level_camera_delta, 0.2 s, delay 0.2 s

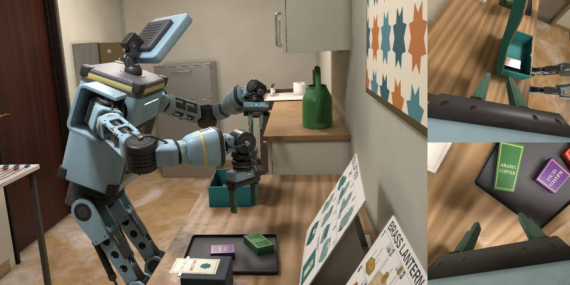R 68 508 1375, -1 100 -1, -73 -1 -68, 82. L 162 371 1964, -10 76 -64, -99 -5 10, 36. Base. Camera 612, -1 21 98, 100 6 0

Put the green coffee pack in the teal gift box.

R532513404500543499500 L500500500 B500500500
